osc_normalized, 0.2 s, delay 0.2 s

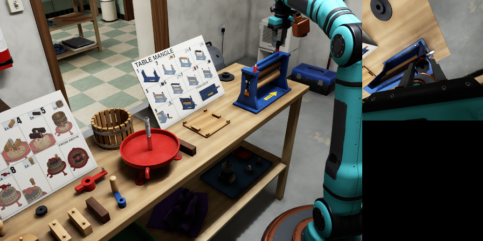R 610 -423 229, 0 0 -100, -30 -95 0, 41. Base. Camera -119 894 765, 61 -57 -55, -70 -71 -4

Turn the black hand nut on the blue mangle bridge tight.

[0.000, -0.002, 0.001, 0.002, 0.002, 0.639, 0.26, 0.000, 0.000, 0.000]
